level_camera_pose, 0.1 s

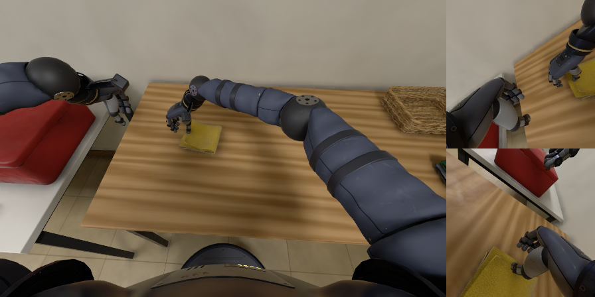R -164 539 467, 3 100 -1, -97 4 22, 35, tips 15 22 125, 21 72 126, 4 72 125, -13 73 122, -27 75 109. L -301 390 396, 0 100 0, 9 0 -100, 36, tips 15 -22 125, 21 -72 126, 4 -72 126, -13 -73 122, -28 -75 109. Base. Head 0 55. Camera 583, 0 82 57, 100 0 0
R459635367503600499403504522035t500500500i500500500m500500500r500500500l500500500 L425597349500600500509500400036t500500500i500500500m500500500r500500500l500500500 B500500500 E500500

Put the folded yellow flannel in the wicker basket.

R459632367501600500403501522037t500498500m500501500r500501500 E500499
